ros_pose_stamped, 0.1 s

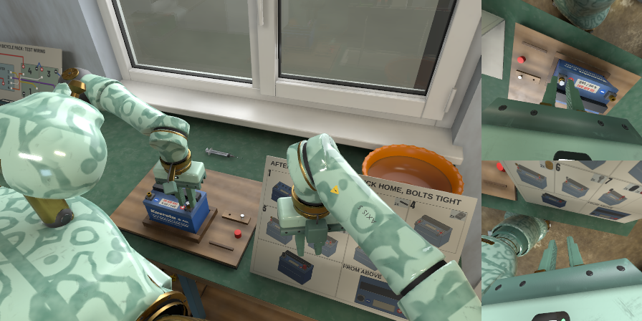R 402 -263 228, 0 -1 -100, 63 -77 1, 21. L 407 78 144, 0 0 -100, -38 92 0, 18. Base. Camera 56 -415 772, 57 49 -66, 60 -80 -8
right_pose: {position: {x: 0.4015, y: -0.2627, z: 0.2281}, orientation: {x: 0.942, y: 0.337, z: 0.000, w: 0.003}}
right_gripper: {position: 0.0210}
left_pose: {position: {x: 0.4072, y: 0.0784, z: 0.1441}, orientation: {x: 0.195, y: -0.981, z: 0.000, w: 0.001}}
left_gripper: {position: 0.0180}
base: {forward: 0.0000, left: 0.0000, turn_left: 0.000}

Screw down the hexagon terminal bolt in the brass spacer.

right_pose: {position: {x: 0.4016, y: -0.2626, z: 0.2280}, orientation: {x: 0.942, y: 0.337, z: 0.000, w: 0.003}}
left_pose: {position: {x: 0.4073, y: 0.0785, z: 0.1436}, orientation: {x: 0.430, y: -0.903, z: 0.000, w: 0.001}}
base: {forward: 0.0001, left: -0.0001, turn_left: 0.000}
